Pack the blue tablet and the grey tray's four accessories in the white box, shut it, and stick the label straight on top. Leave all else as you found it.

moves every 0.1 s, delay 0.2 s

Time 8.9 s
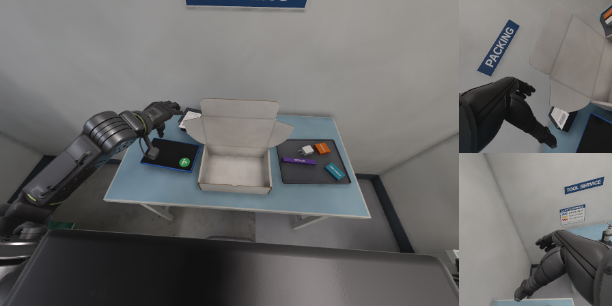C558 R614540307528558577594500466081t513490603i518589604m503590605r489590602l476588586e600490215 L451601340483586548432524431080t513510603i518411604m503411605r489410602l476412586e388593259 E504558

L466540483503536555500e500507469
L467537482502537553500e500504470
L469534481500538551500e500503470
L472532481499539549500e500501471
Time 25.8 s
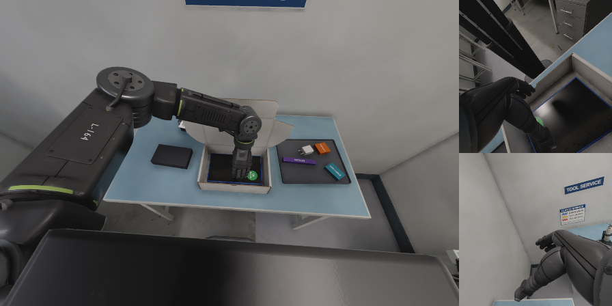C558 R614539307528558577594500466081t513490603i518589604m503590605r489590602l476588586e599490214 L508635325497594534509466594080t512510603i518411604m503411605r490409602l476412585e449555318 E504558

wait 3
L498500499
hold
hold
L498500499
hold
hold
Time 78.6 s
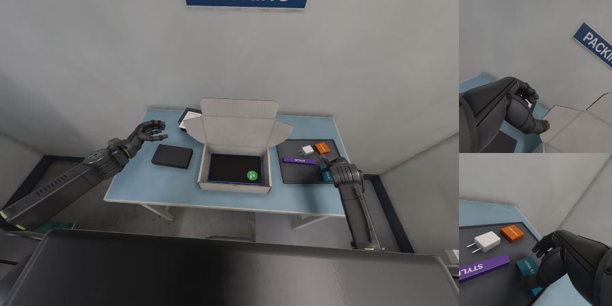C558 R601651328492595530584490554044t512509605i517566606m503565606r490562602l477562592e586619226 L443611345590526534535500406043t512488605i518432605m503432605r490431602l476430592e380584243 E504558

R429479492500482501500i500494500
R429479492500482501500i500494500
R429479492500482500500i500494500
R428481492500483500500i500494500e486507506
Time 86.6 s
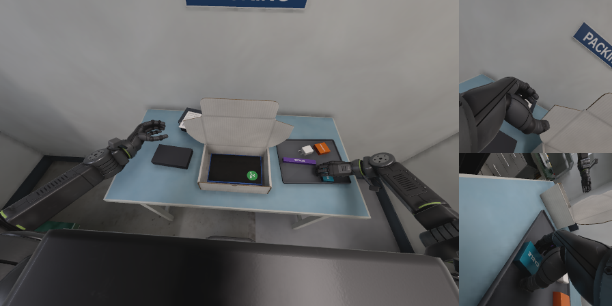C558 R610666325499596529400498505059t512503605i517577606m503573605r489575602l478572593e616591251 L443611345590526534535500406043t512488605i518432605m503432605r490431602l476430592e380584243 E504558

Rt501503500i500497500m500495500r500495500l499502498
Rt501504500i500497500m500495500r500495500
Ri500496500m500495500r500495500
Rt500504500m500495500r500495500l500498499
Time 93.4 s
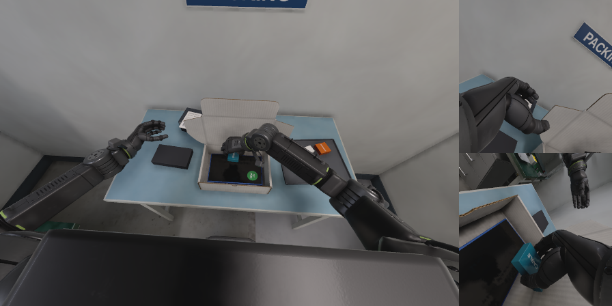C558 R505643339501596529400498507040t513509604i518561606m503561605r490561602l477556592e584605278 L443611345590526534535500406043t512488605i518432605m503432605r490431602l476430592e380584243 E504558

hold
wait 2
R499509499500498500500
R498519499500497500500
R497532499500496500500
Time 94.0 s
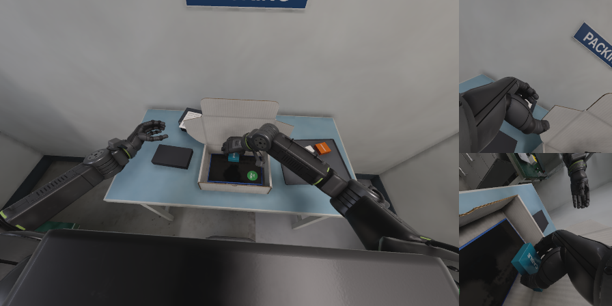C558 R506643339501596529400498507040t513509604i518561606m503561605r490561602l477556592e584605278 L443611345590526534535500406043t512488605i518432605m503432605r490431602l476430592e380584243 E504558

R497540499500496500500
R498541499
R499537499t501520497i499487497m500496499r500498500
R500530499501499500500t501522497i499486497m500495499
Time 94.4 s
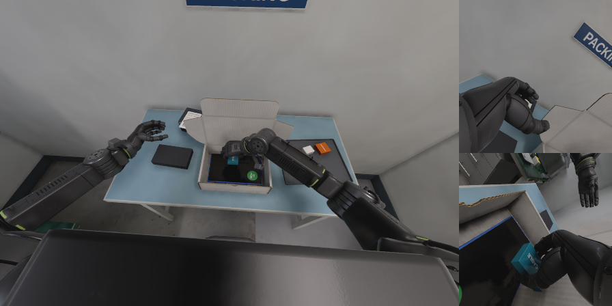C558 R505653339500596529400499503040t513509604i518561606m503561605r490561602l477556592e581607277 L443611345590526534535500406043t512488605i518432605m503432605r490431602l476430592e380584243 E504558

R501523499t501524496i499485497m500494499
R501514499r500497499
Rt500517498i500488497m501496499r500498499
hold
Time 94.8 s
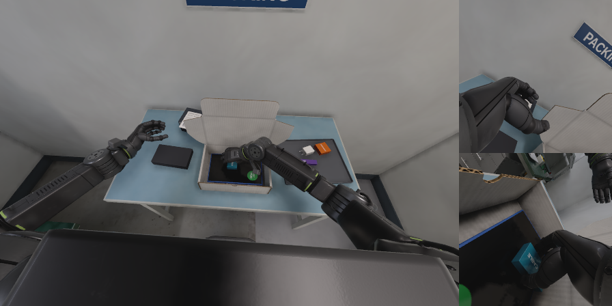C558 R504662339499596529400499502039t513509604i517561606m503561605r490561602l477556592e578609276 L443611345590526534535500406043t512488605i518432605m503432605r490431602l476430592e380584243 E504558

Rt500518498
Rt500519498m500496499r500499500
Rt501521497i500487497
R501500499t501517498i500490498
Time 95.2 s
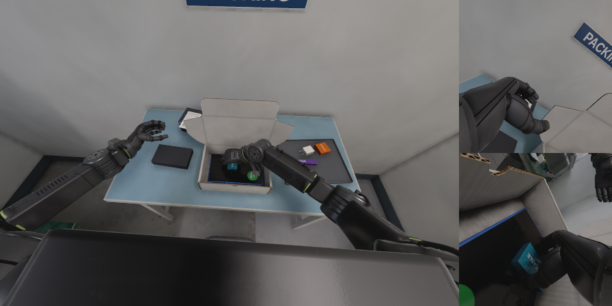C558 R504663340499596530400498502040t513509604i518561606m504561605r489560602l477556592e578609275 L443611345590526534535500406043t512488605i518432605m503432605r490431602l476430592e380584243 E504558

R501498499t500506500i500497500m500499500r500499500
R501494499t500499500i500501500m500501500r500501500
R501484499500501500500t500499500i500501500m500501500l500502500
R501471499t500498500i500502500m500502500r500502500l500503500
R502456496500503501500t500498500i500502500m500503500r500503500l500504500
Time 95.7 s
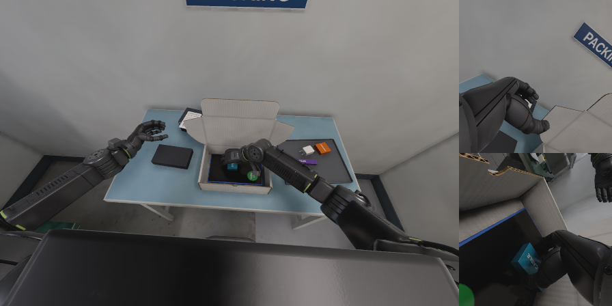C558 R504663339499596529400498502043t513507605i518562606m504562605r489561602l477556592e579609275 L443611345590526534535500406043t512488605i518432605m503432605r490431602l476430592e380584243 E504558

R505445492499505501500t500495500i500507500m500507500r500508500l500507500
R512441482499509501500t500492500i500513500m500513500r500513500l500516500
R520442472499511501500t500488500i500517500m500516500r500516500l500522497
R527447463499514502500t500487499i500517499m500518500r500517500l499521495
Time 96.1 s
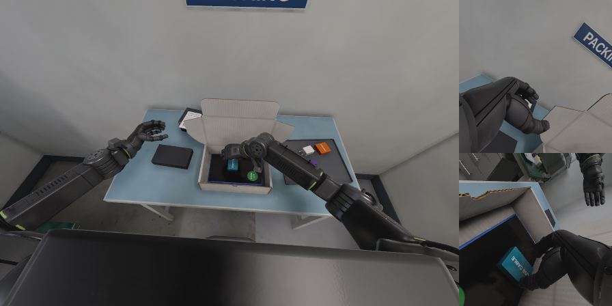C558 R505649338500596529400498506051t513503605i518567606m504567606r489567602l477562592e584607276 L443611345590525534535500406043t512488605i518432605m503432605r490431602l476430592e380584242 E504558

R533450460499515502500m500514500r500515500l500514494
R540456461498517502500i500508498
R549462467498518502500
R558471477498518502500
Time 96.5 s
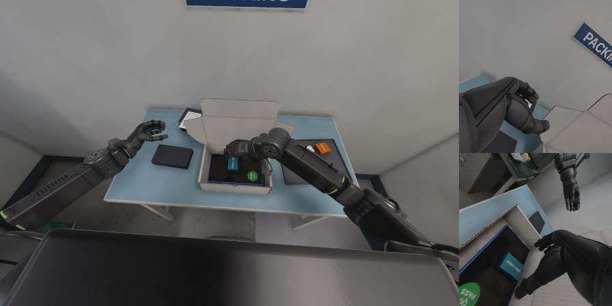C558 R513632328502596528402496520081t513490603i518586605m504587606r489587602l476586587e596604268 L443611345590525534535500406043t512488605i518432605m503432605r490431602l476430592e380584243 E504558

R565479488498518502500
R569488498498517502500
R571494505498517502500
R571498510498516501500
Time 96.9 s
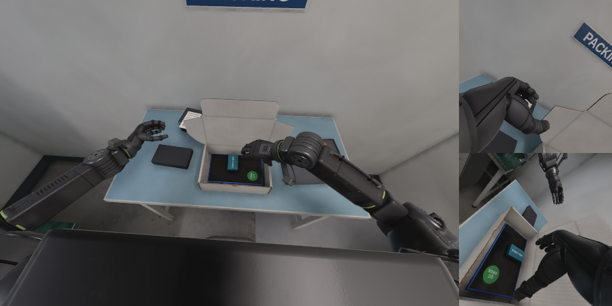C558 R528624321505596526407494537081t513489603i518589604m504589606r489590602l477585587e607599260 L443611345590525534535500406043t512488605i518432605m503432605r490431602l476430592e380584243 E504558

R571499512499516501500
R572499513499516501500
R572499513499516502500
R572499513499516501500
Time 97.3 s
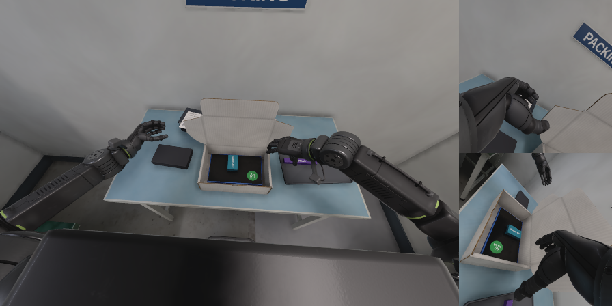C558 R550623323507597523416493553081t513489603i518589604m504589606r489590602l477585587e619588249 L443611345590526534535500406043t512488605i518432605m503432605r490431602l476430592e380584243 E504558

R571500513499516501500
R570503516499516501500
R569507519499517501500
R565513525499517502500
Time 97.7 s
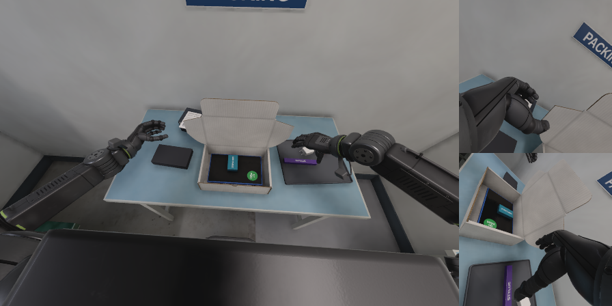C558 R576623328509598520428493569081t513489603i518589604m504589606r489590602l477586587e627572240 L443611345590526534535500406043t512488605i518432605m503432605r490431602l476430592e380584243 E504558

R560520530499518502500
R552528536499518502500
R545535540499517501500
R539540543499517501500
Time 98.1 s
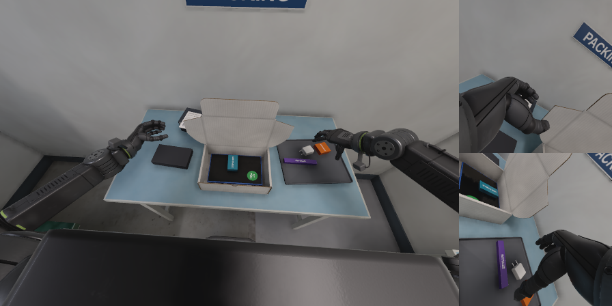C558 R596627336510598517442492581081t513489603i518589604m504589606r489590602l477586587e626574241 L443611345590526534535500406043t512488605i518432605m503432605r490431602l476430592e380584243 E504558

R533543545499516501500
R529544545499515501500
R525544542499515500500
R517541531499513500500
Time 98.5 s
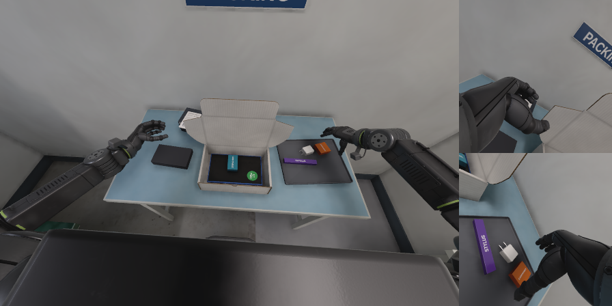C558 R608638348510599514456492590081t513489603i518589604m504589606r489590602l477586587e621584249 L443611345590526534535500406043t512488605i518432605m503432605r490431602l476430592e380584243 E504558

R508535518499510500500
R502524508
R499513503
hold
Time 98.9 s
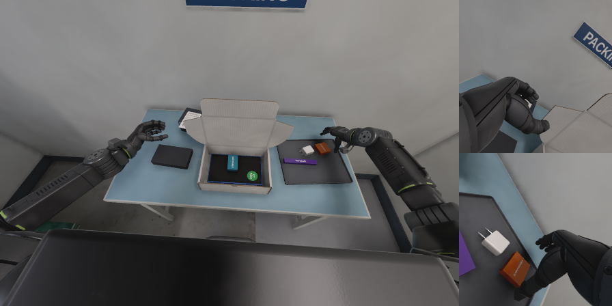C558 R616651358510599511470493595081t513489603i518589604m504589606r489590602l477586587e612592260 L443611345590526534535500406043t512488605i518432605m503432605r490431602l476430592e380584242 E504558

hold
hold
hold
hold
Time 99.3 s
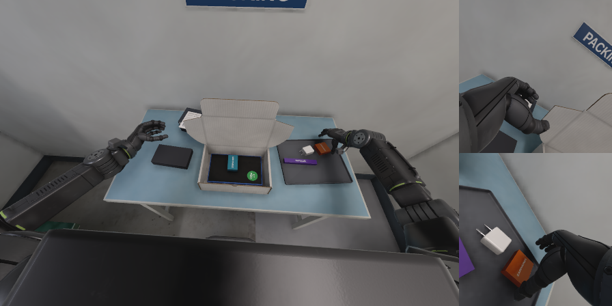C558 R616654359511599510472493596081t513489603i518589604m504589606r489590602l477586587e610594262 L443611345590526534535500406043t512488605i518432605m503432605r490431602l476430592e380584243 E504558

hold
R499499499
hold
R499499499
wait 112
R500507499t500508501i500493501m500497499r500497500l500497502
R500515500t500510501i500492501m500496499r500495500l500496502
R501520500i500492501m500496500l500496502
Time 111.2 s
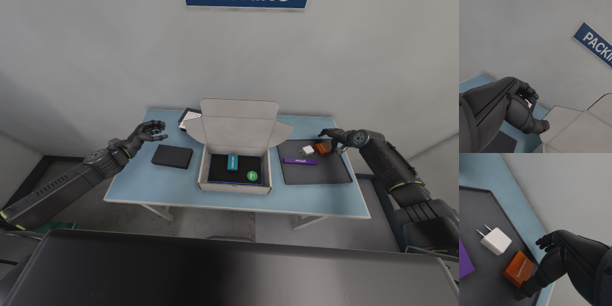C558 R615654359511599510472493596081t513489603i518589604m504589606r489590602l477586587e610594262 L443611345590526534535500406043t512488605i518432605m503432605r490431602l476430592e380584243 E504558

R500520500t499507500i500494500m500494500r500495500l500497501
R501518500t499507500i500495500m500494500r500495500
R500517500t500507500i500495500m500495500r500495500l500499501
R501514500t500507500i500495500m500495500r500495500l500495502
